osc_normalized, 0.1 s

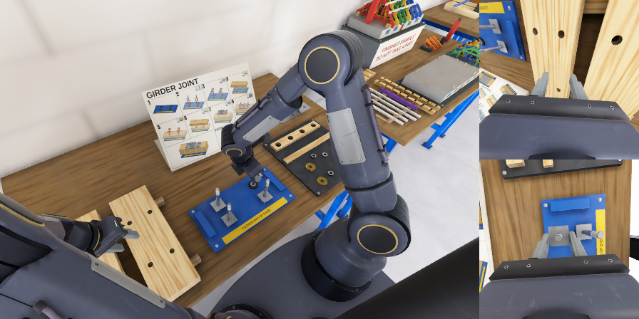R 427 -177 73, -1 -38 -93, -100 1 1, 39. L 429 252 97, 11 -42 -90, 5 91 -42, 42. Base. Camera 43 192 760, 51 -41 -76, -59 -80 3

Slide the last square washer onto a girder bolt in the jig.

[0.000, 0.000, -0.088, 0.000, 0.000, 0.000, 0.99, 0.000, 0.000, 0.000, 0.000, 0.000, 0.000, 0.24, 0.000, 0.000, 0.000]
